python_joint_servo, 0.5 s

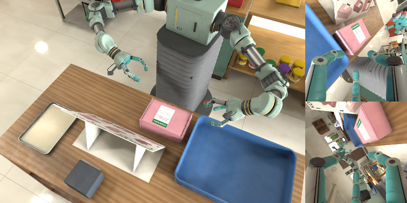R joints 84 47 -85 103 -49 41 -14, 511 -23 210, 6 95 -32, -85 -12 -52, 66, tips 0 -41 146, 36 21 147, -35 21 146. L joints 62 62 -32 81 -106 121 -101, 500 361 208, 14 -73 -67, 9 -66 74, 66, tips 0 41 147, 35 -21 147, -36 -21 147. Torso joints 283. Base. Camera 1095 458 1060, -47 -33 -82, -57 82 0
right.servo_j([1.471, 0.813, -1.492, 1.796, -0.860, 0.717, -0.241])
right.gripper.move(0.066)
right.move_thumb(0.000, -0.041, 0.146)
right.move_index(0.036, 0.021, 0.147)
right.move_middle(-0.035, 0.021, 0.146)
left.servo_j([1.075, 1.088, -0.552, 1.412, -1.844, 2.105, -1.760])
left.gripper.move(0.066)
left.move_thumb(0.000, 0.041, 0.147)
left.move_index(0.035, -0.021, 0.147)
left.move_middle(-0.036, -0.021, 0.147)
torso.move(0.283)
base.move(0.000, 0.000, 0.000)

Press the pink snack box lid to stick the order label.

finish()
